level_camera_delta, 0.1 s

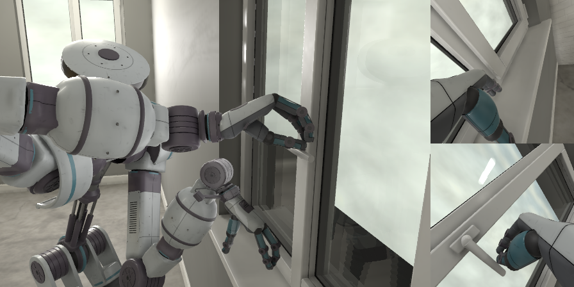R 177 203 784, 84 52 -15, 54 -83 13, 0, tips 21 50 153, 30 68 155, 6 70 155. L 91 598 994, 0 100 0, -85 0 53, 119, tips 21 14 152, 30 -130 154, 6 -130 154. Camera 1602, 0 26 97, 100 0 0

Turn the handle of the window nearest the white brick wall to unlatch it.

R492499500500500500518t501486500i500510500m500508500 L502500500500500500500
